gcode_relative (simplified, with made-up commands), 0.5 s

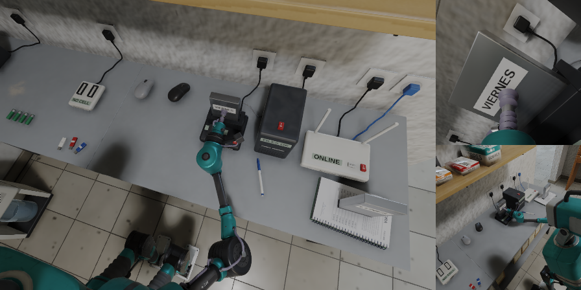R 647 -190 120, 100 2 2, 3 -70 -71, 40. Camera 300 -317 725, 34 17 -93, 29 -95 -7

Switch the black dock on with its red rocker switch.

G91 G1 X-28.9 Y-8.0 Z-5.0 A-8.6 B8.5 C2.9 S40.0
